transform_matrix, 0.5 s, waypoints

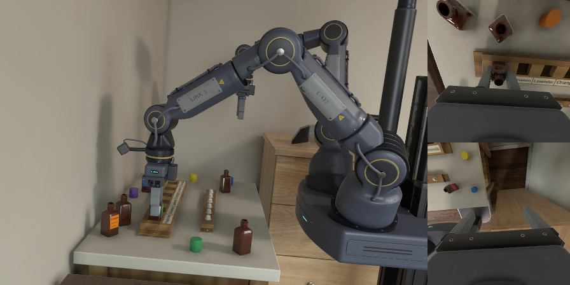R 357 -399 243, 0 0 -100, 0 -100 0, 110. L 570 158 48, 0 0 -100, 0 -100 0, 30. Base. Camera 434 1077 383, 1 -99 -17, -100 -2 8
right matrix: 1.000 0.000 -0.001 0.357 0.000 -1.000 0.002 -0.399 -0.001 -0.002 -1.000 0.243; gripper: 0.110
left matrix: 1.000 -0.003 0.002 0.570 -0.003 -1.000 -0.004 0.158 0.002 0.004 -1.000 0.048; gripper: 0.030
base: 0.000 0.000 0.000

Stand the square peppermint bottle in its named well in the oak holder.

right matrix: 1.000 0.000 -0.001 0.357 0.000 -1.000 0.001 -0.399 -0.001 -0.001 -1.000 0.243
left matrix: 1.000 -0.004 -0.001 0.570 -0.004 -1.000 -0.003 0.157 -0.001 0.003 -1.000 0.047; gripper: 0.044
